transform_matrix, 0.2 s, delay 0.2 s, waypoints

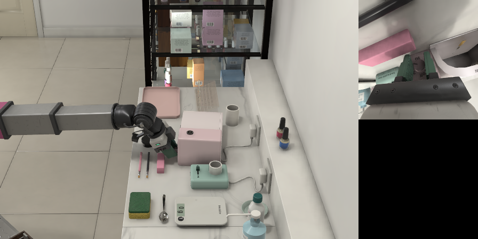R 747 559 41, 25 43 -87, -63 75 19, 27. Camera 1889 -554 1145, -60 61 -52, 71 70 0
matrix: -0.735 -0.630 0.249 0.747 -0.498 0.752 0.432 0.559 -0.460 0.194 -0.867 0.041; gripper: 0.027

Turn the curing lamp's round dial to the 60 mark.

matrix: -0.738 -0.625 0.254 0.747 -0.497 0.759 0.421 0.559 -0.456 0.184 -0.871 0.039; gripper: 0.032
